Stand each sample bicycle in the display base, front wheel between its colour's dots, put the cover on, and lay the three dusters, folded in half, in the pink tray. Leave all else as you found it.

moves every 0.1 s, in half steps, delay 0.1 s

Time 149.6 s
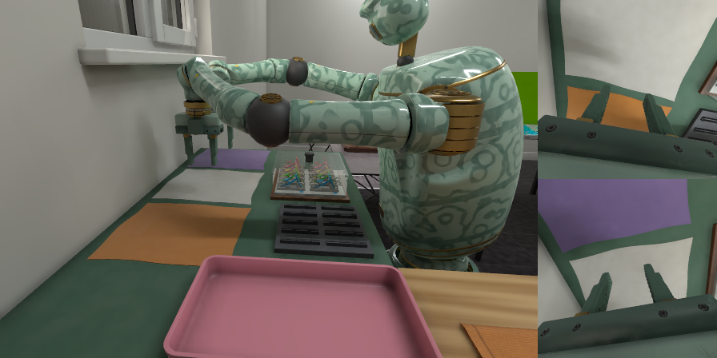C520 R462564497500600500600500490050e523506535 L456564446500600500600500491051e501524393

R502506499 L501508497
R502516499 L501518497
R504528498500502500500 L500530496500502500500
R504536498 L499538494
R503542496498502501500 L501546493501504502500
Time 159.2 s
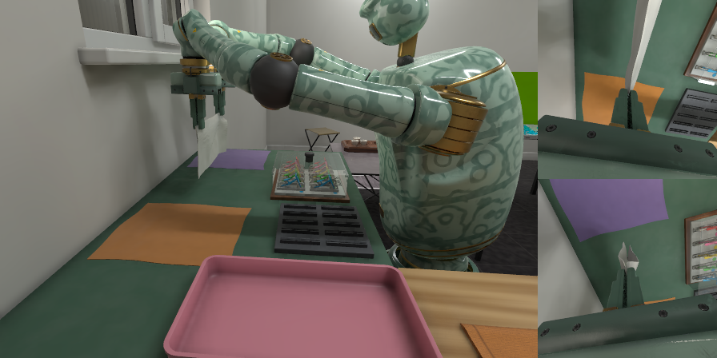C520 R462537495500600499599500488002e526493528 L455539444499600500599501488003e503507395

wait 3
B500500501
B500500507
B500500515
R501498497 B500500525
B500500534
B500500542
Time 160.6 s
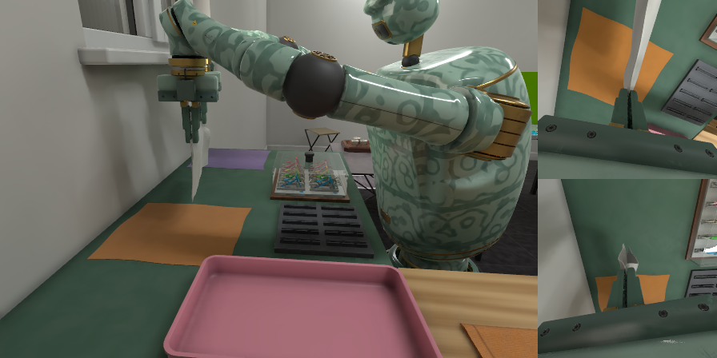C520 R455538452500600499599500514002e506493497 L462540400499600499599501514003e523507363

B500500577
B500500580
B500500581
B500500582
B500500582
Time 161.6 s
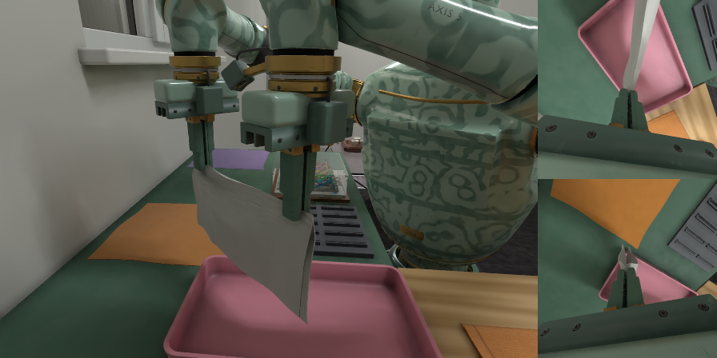C520 R480538359501600500574500567002e497493425 L514540320499600499574501567003e586507323

B500500556
B500500549
B500500541
B500500533
B500500525
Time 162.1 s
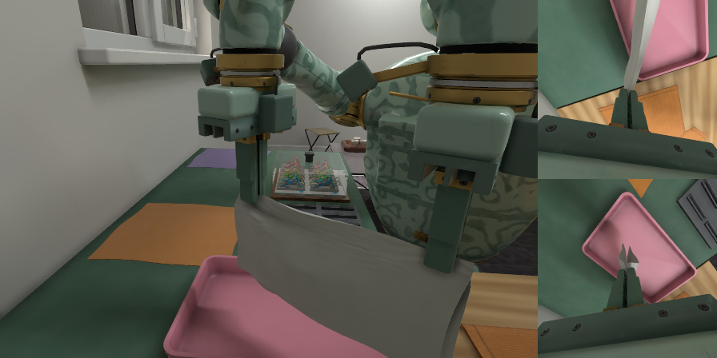C520 R499537334501600500560500580002e503493404 L540540302500600499560501580003e608507318

B500500515
B500500506
hold
hold
hold
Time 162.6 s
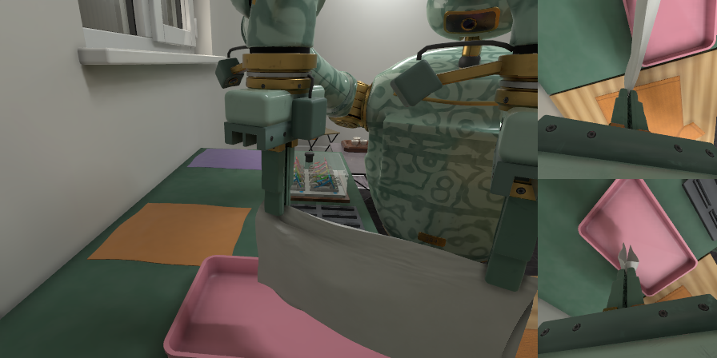C520 R503537329501600500557500582002e504493401 L546540299500600499557501582003e611507318

hold
R488502494496492502500 L497500508496492502500
R474506488493482503500 L493502512493482503500
R468508484491478504500 L490504516489478505500
R467508482489478505500 L488506517488478503500
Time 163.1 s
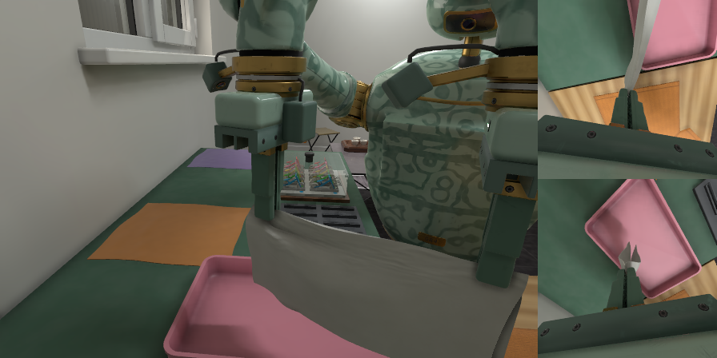C520 R499539327499600495548504587002e503494401 L544540301498600494548507588003e612507318

R466506481489476505500 L487506519488476503500
R466506481488476503500 L485504520489476505500
R469506481488476503500 L485506520489476505500
R471506481487476506500 L485508520490476502500
R471506481487476506500 L485508520490478502500
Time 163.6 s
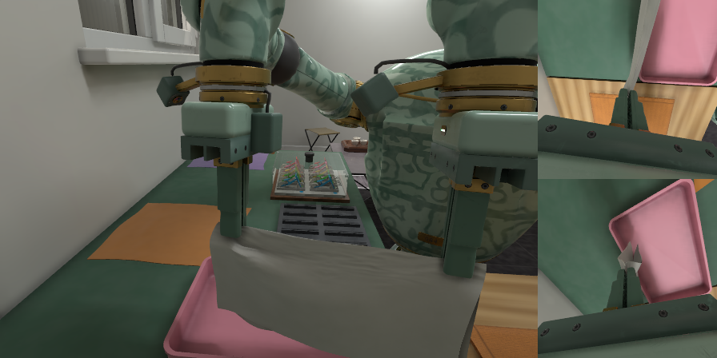C520 R490541321498599484527516595002e502498400 L540542306497598483527517595003e610505319

R473508480489476505500 L485508520489478505500
R478510482491478504500 L488512521489478505500
R482512486491480504500 L490516520491480504500
R487520500 L492522520495488503500
R491526509496496502500 L494528516
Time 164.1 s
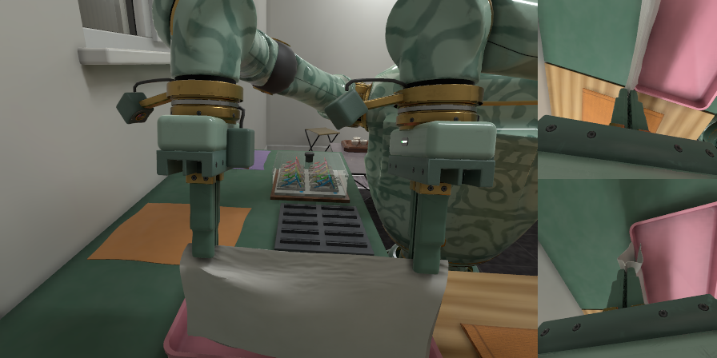C520 R485545317499597476509524597002e500502400 L536546311497597474509526596003e608505321

R495530513 L499532516
R501532515 L502532514
R502530519 L504530518
R501526521 L505526520
R503522525 L506522522
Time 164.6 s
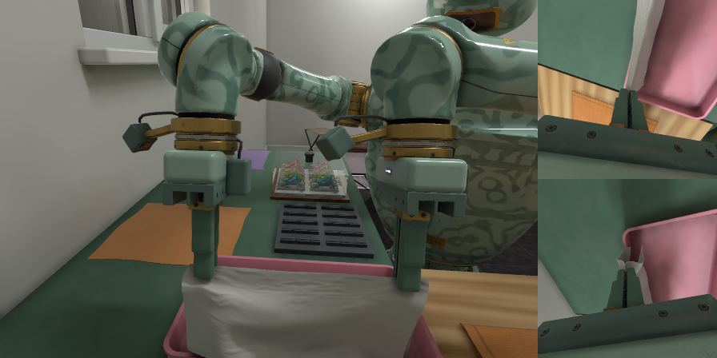C520 R484553321498597475509525596002e493505407 L536555316497597474509526596003e608509320

R504520527 L505522524501500497500
R502518528 L506520526
R499518527 L506520526
R501520526 L505520524
R501520526 L505520524
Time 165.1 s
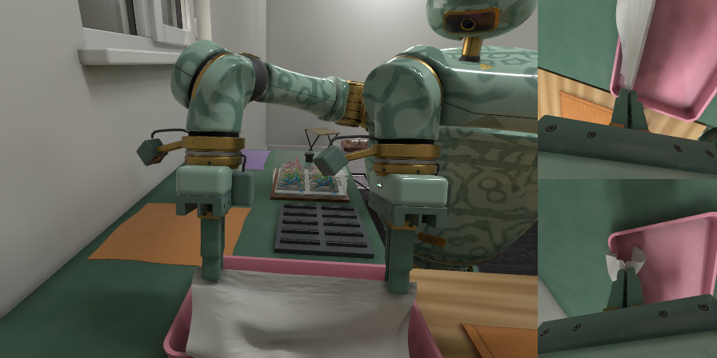C520 R485559328499597475509525596002e487507414 L536561322498597474509526596003e607511320

R501520526 L505520524
R500518524 L506518522
R501510515 L504512514
hold
R499500503 L503498501
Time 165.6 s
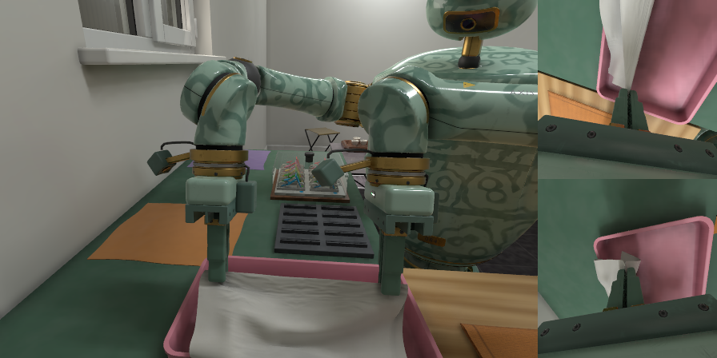C520 R486563332499597475509525596002e484508418 L537565327498597474509526596003e606513320

hold
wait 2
R501500511 L504502509
R500504520 L504504518e496506502
R501504526 L505506524
R502506528 L506506526
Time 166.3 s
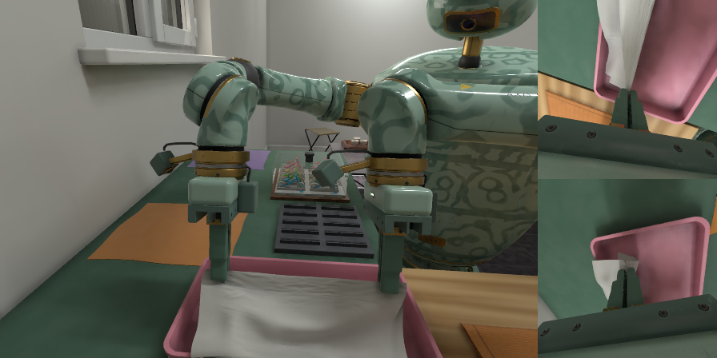C520 R486563335499597475509525596002e483509421 L537565329498597475509526596003e606513320

R502508528 L506508526
R501512526 L505510524
R500514524503502501500 L504514522
R500516524 L506518522502500499500
R500518524504500500500 L506518522
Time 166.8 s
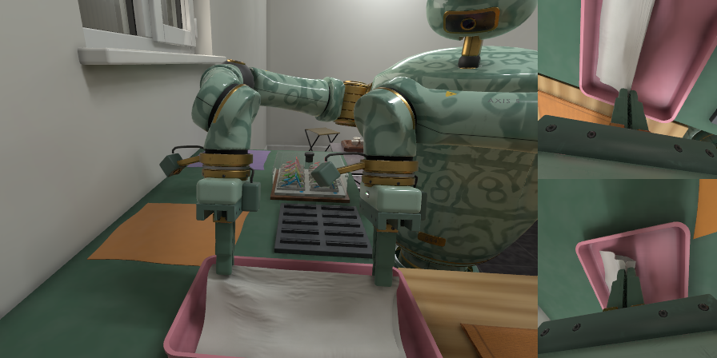C520 R487567341499597475509525597002e480510427 L537569336497597475509526596003e604514321

R500520524 L506518522504500498500
R500520522 L506520522
R500520520503502501500 L505522520504500498500
R500520520505502502500 L504520518504500498500
R499520521507500501500 L503520516504500498500
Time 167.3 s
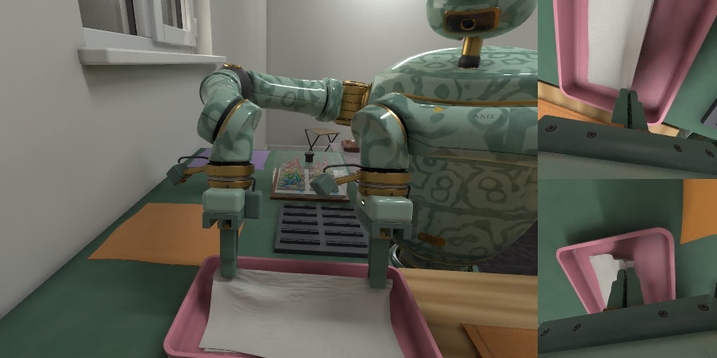C520 R487572347499598478509522597002e478512430 L538574341498597477509523597003e603517322

R498520519 L503520516504500498500
R499520516504500500500 L505522515506500499500
R501520515504502500500 L505520515
R501518515505502502500 L504518514504500498500
R498516514 L503516512504500498500
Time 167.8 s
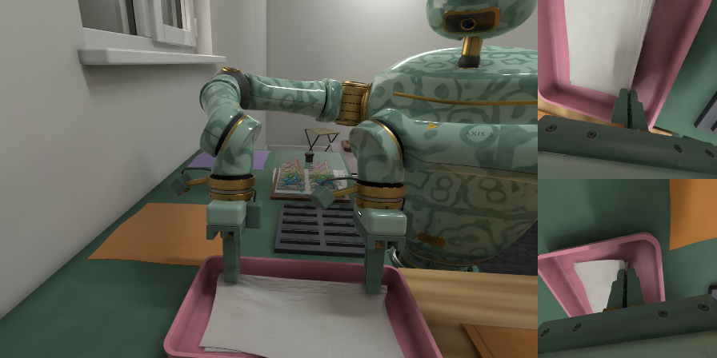C520 R487578351500598482509518598002e478514432 L538580345498598481509519598003e602521322

R499516512503500501500 L504516509
R500514509504500500500 L504516509502500499500
R498512510 L503512507502500499500
L504506503
R497502504 L503502501
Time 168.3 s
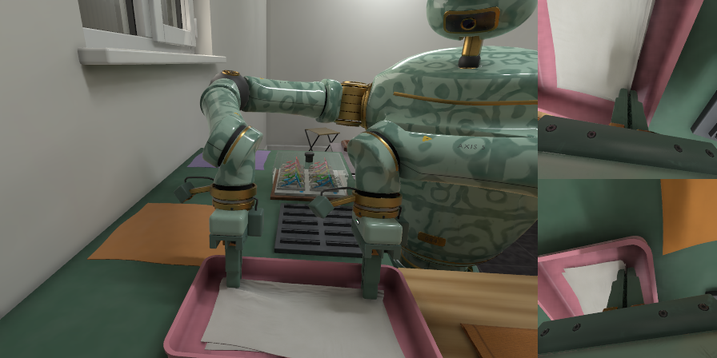C520 R488582353500599485509515598002e477515432 L539584348498599483510517598003e602524322

hold
hold
R498500501501502502514 L503500501501498497513
hold
L502500499500500500500
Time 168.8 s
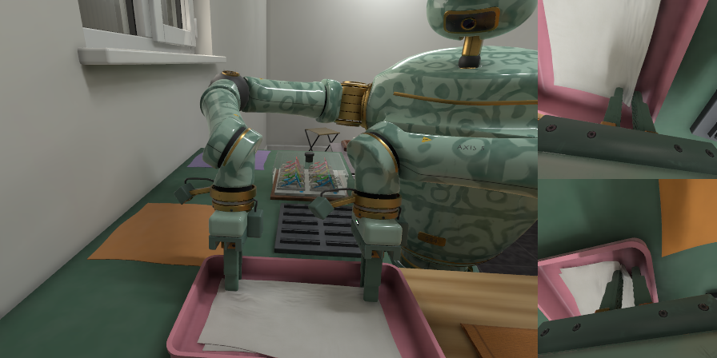C520 R487582353499599485509515598016e477515432 L539584348499599484509516598015e602524322

hold
hold
hold
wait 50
R502492499 L502492499
R502484499 L502484499
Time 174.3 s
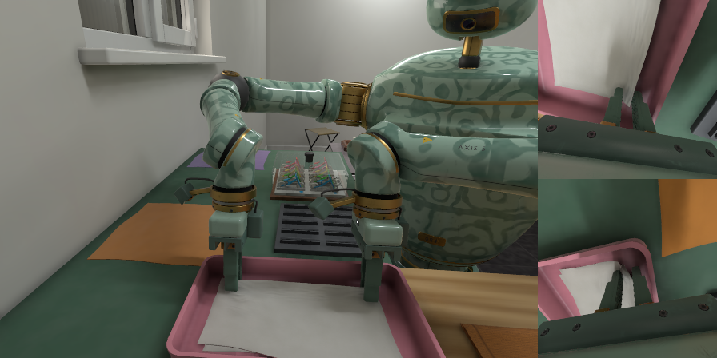C520 R487582353499599485509515598016e478515432 L539584348498599484509516598016e602523322

R502478499 L501478502
R501476502 L502476504
R501470502 L501470502
R503466501 L500462500e502482499
R504462498 L502458499
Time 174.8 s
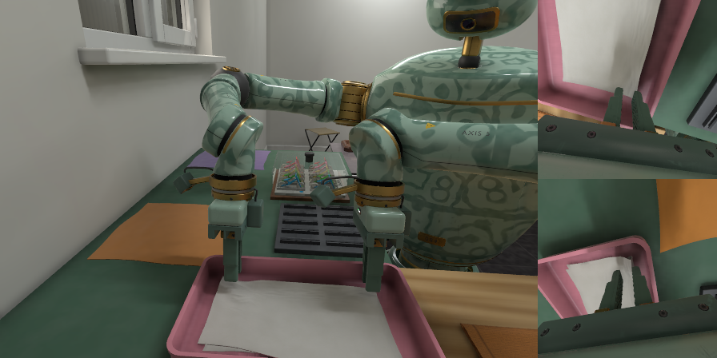C520 R487576353499599485509515598016e478512432 L539577348498599484509516598016e602519322

R504460498500500500503 L505458496502500499506
R513460498502504499500 L510460489504506498500
R522462496504510498508 L517462479505514497507
R535466490505516497500 L524466467507518497500
R545468488508520498508 L529468459507520497507
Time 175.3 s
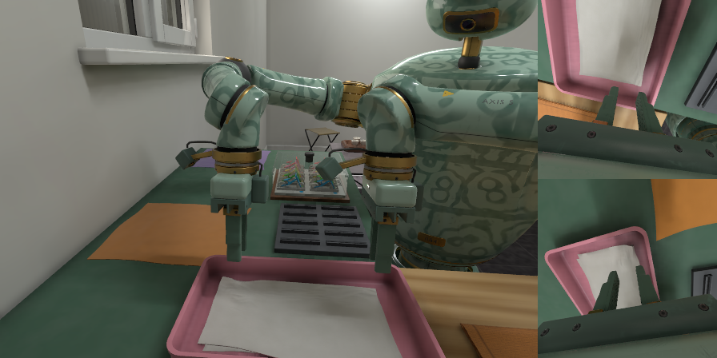C520 R491566352499599487514513598027e480506430 L541567344498599487516513598028e608514319

R551468487508522498500 L530468457508520498500
R554468488508524498507 L530468457510522498507
R552470489508522498500 L530468457510522498500
R549472488508522498505 L531470459508520498505
R546474489507520497500 L527472463507518497500
